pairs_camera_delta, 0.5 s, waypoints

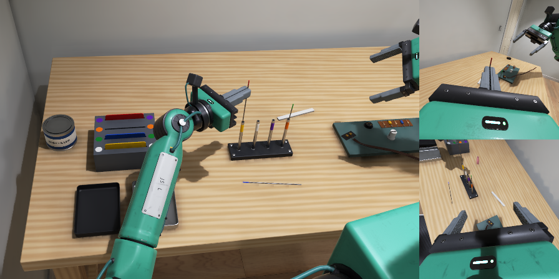R 396 -147 1066, -69 23 68, 17 -87 47, 110. L 81 -111 1059, 76 -41 50, 64 56 -52, 1. Camera 864, 6 -72 -70

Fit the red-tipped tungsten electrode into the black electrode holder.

R: position x=+0 y=+0 z=+0 rotation rx=+0.1 ry=+0.0 rz=+0.0 | L: position x=-4 y=+44 z=+42 grip=-1
